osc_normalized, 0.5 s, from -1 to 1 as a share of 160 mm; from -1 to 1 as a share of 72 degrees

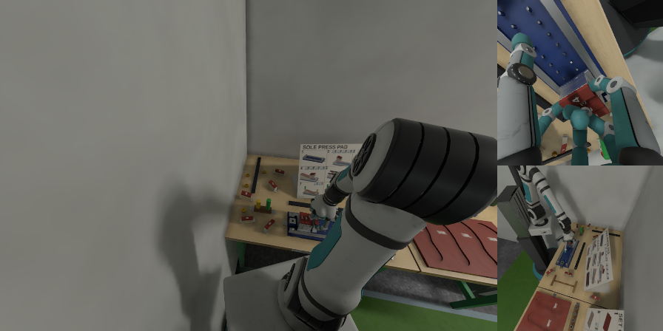R 320 -206 886, 5 12 -99, 39 91 13, 80, tips 0 -107 138, 33 -10 147, -9 -13 117, 13 -18 90, -34 -11 147. Base. Camera 21 167 1574, 70 -16 -69, -23 -97 0

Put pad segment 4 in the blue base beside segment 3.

[0.013, 0.012, -0.031, 0.010, -0.002, 0.010, -0.03, 0.000, 0.000, 0.000, 0.000, 0.000, 0.000, 0.000, 0.000, 0.000, 0.000, 0.000, 0.000, 0.000, 0.000, 0.000, 0.000, 0.000, 0.000]
